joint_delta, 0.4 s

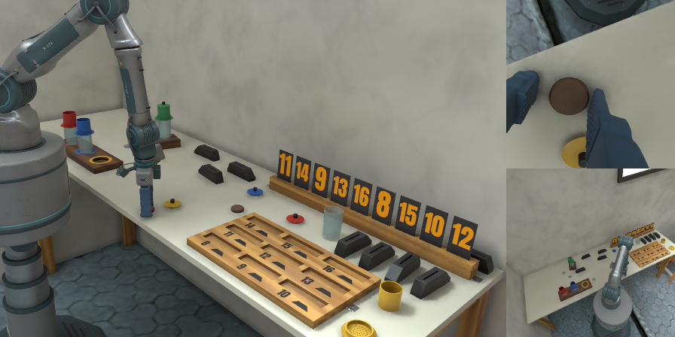R joints 43 46 127 40 11 -52, 349 -251 15, 7 11 -99, 50 86 13, 56. Torso joints 246. Base. Camera -262 -1631 740, 55 75 -37, 81 -58 3

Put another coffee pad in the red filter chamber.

R503502499513504485483 B500500500
